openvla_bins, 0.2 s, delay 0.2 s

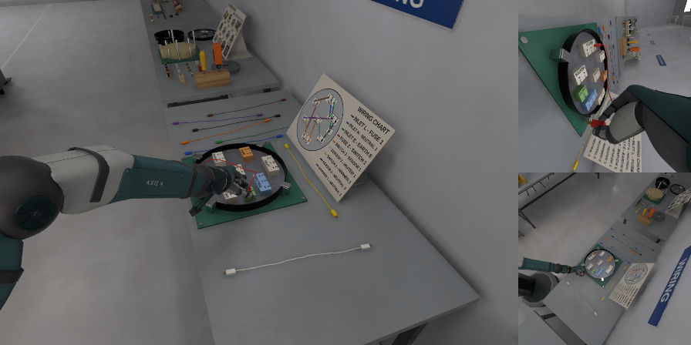R -31 53 889, 66 47 58, -20 -64 74, 2, tips 15 34 125, 16 58 125, 6 45 64. Base. Camera 766, 0 -76 -65

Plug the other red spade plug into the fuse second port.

128 128 128 128 128 128 0 128 128 128 128 128 128 128 128 128 135 128 131
